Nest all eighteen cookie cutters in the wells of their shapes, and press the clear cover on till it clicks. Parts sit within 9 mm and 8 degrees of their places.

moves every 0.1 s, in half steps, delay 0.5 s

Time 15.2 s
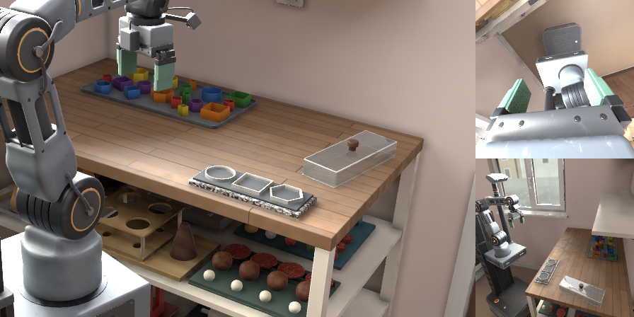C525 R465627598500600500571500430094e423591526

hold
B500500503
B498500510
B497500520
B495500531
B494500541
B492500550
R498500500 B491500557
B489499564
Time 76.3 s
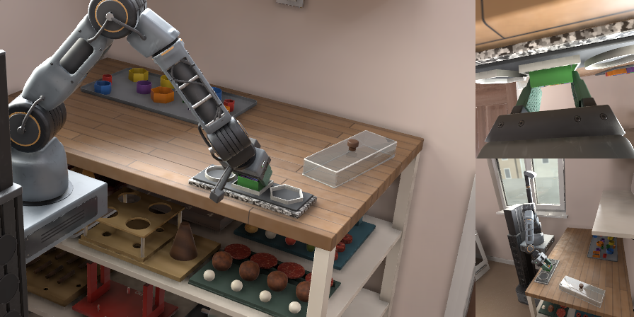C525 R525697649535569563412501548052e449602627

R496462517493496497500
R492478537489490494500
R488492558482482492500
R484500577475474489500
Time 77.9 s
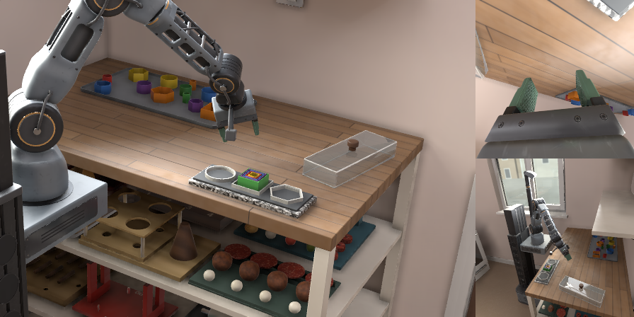C525 R515690693522589540405528490068e439597648

R477502601478458501500
R477502601478458503500
R479504601479456505500
R480510595481460506500
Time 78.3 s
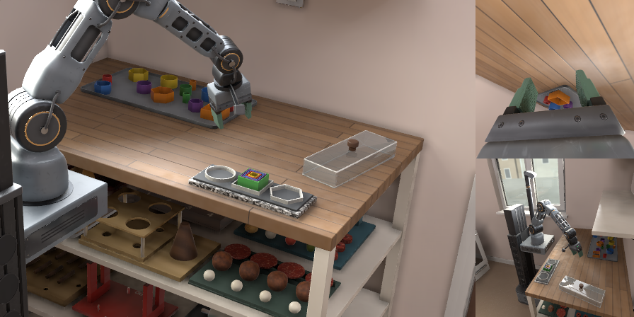C525 R510690715515595527414526457068e441602660

R483516582485466505500
R487518560489474505500
R491518541493482504500
R495514524497490503500
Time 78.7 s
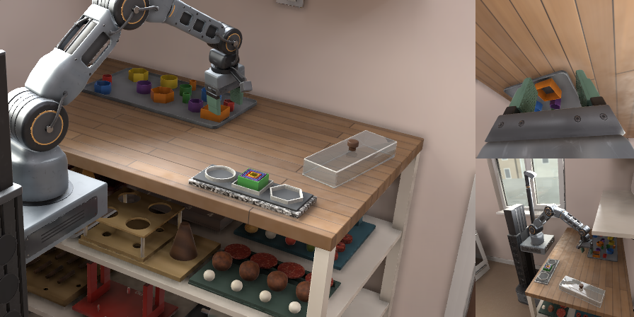C525 R506690736507599513431515429068e445613674

R498508511
R501502504
R502500502502500500500
hold
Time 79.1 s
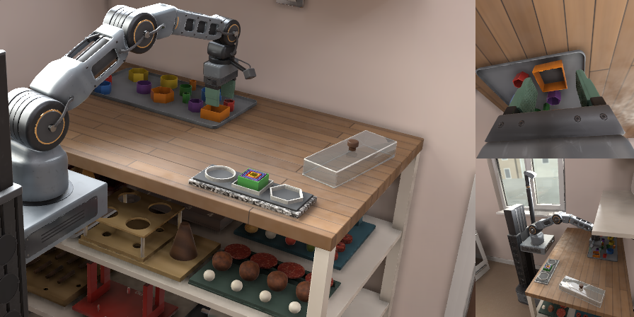C525 R502693753501600501452502412068e448631688

hold
hold
R500514498
R502530498
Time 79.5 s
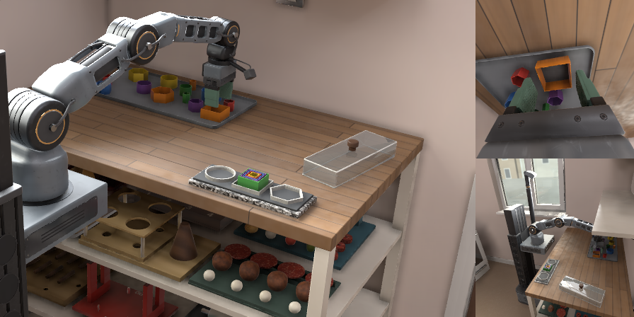C525 R501695757500600500456500410068e448637691

R502540500
R502540500500500500495
R500528500
R500514500500500500495
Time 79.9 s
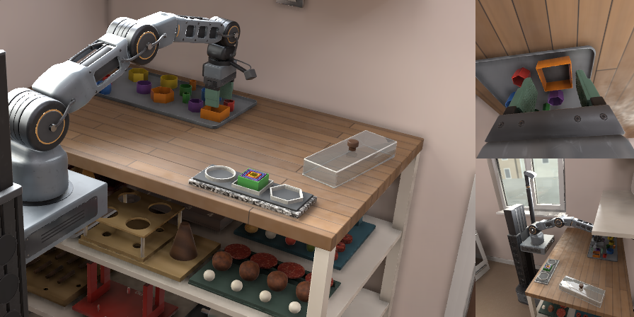C525 R501696757500600500456500410068e448637691

hold
R500500500500500500495
hold
R500500500500500500495
